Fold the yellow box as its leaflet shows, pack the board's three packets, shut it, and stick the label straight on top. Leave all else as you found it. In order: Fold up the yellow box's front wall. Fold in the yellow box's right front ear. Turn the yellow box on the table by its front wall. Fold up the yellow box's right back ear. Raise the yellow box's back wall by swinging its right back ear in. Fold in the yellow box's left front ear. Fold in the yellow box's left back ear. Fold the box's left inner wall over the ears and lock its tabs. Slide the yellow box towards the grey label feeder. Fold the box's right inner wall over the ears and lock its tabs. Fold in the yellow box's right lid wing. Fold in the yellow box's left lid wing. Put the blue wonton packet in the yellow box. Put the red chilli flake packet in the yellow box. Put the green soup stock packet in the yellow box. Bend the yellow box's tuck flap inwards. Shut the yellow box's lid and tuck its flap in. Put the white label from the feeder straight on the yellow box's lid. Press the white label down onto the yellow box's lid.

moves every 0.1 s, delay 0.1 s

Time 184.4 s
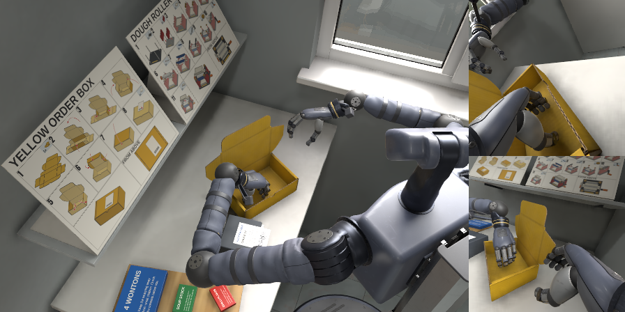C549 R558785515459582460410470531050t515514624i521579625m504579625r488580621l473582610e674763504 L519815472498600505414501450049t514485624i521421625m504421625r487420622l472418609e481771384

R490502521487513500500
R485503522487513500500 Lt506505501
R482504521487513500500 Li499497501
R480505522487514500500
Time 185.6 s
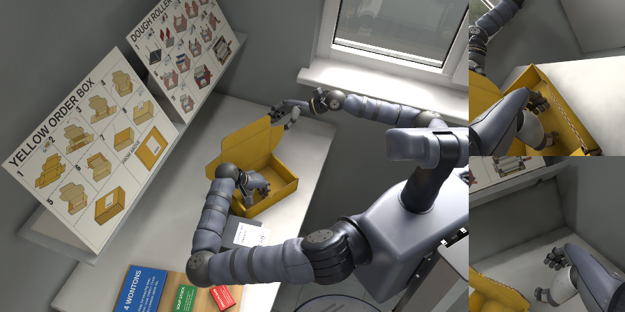C549 R537786531434558452441499581050t515514624i521579625m504579625r488580621l473582610e659762508 L519815472498600505414500450049t515485624i521421625m504421625r487420622l472418609e481771384

R505502476499500499500
R507503474 Lt507507501
R500502473t501501500r500497500l500498500
R491502473t502505500i500497500m500498500
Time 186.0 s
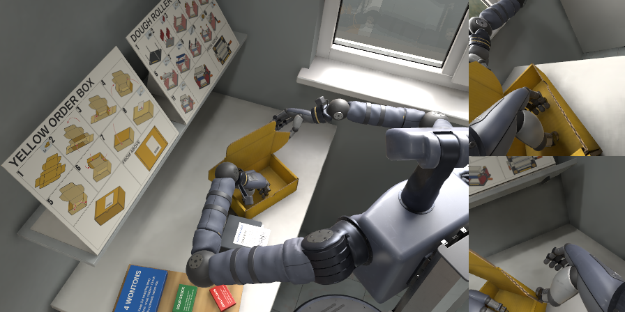C549 R540785519434558452441500581047t513517624i521579625m504579625r488580621l473582610e663762507 L519815472498600505413500450050t515486624i521421625m504421625r487420622l472418609e481771384

R485502476t502510499i500494500m500496500r500494500l500493500
R482503481t504519496i500488498m500493498r500495500 Li499496501
R482504486t505528491i499482496m501489497
R484504490t504521493i499486497m500491498
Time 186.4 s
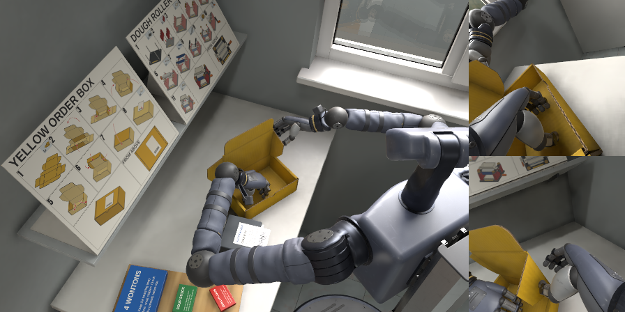C549 R536785509434558452441500581024t514533622i521570624m504574624r488574622l473575610e662765506 L519815472498600505413501450050t515486624i521421625m504421625r487420622l472418609e481771384

R485503494t502507499i500494500m500494500r500493500l500494500e490503500
R485502495t503507498i500493499m500496500e490501501
R485502495t503507498i500492498r500495500 Lt507505501
R484503495t504509496i500491497m500497499
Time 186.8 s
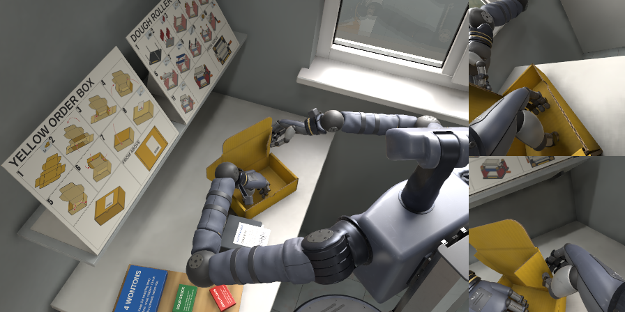C549 R532785507434558452442500581005t514545618i520564624m504565623r488567622l473570610e658766506 L519815472498600505414501450050t515486624i521422625m504421625r487420622l472418609e480771384

R483503496t504512495i500487496m500493499r500497500l500496500 Li499495501
R486503498t504512495m500492498r500495500l500495500 Lt504502500i499495501
R487502498i500488497l500495500 Lt498497500i500501500m500501500
R487502497t504513495i500489497m500493499r500496500l500496499 Lt497491500i501503500m500502500
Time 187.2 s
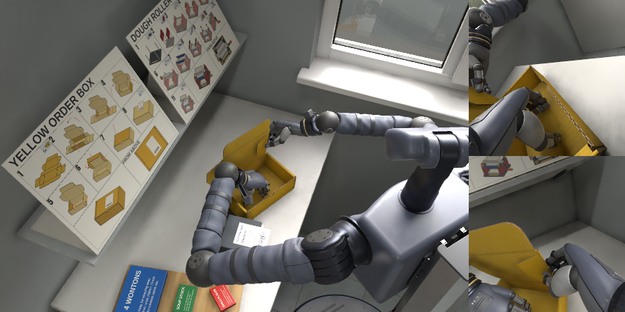C549 R528785506434558453442500581000t514547618i521560623m504563623r488563622l473565610e654767506 L519815472498600505414501449053t519490624i520422625m504421625r487420622l472418609e480771384

R486503497t504514494i499489497r500496499 Lt497487499i501504499m500503499
R488503498i499488496m501492498r500496498l499498500 Li501503500
R490503499t504516493i499487496m501491498r500496499l499498500
R491503500i500486495m501491497r500498499l500497500 Lt498491500i501500501m500499500
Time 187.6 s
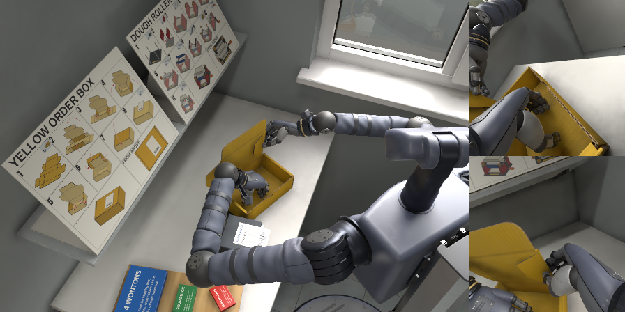C549 R526785506434558453442500581000t514547619i520560624m504562624r487561621l472562609e652767506 L518815472497600505414500449048t517487624i520425624m504424625r487420622l472418609e480771384

R491504500t505516492m500491497 Lt499494500i501498501
Rt505517491i500485494m500490496l500498500 Lt499496501m500498501
Ri499485495r501498500 Lt499498501i501497502
Li501496502
Lt499499501
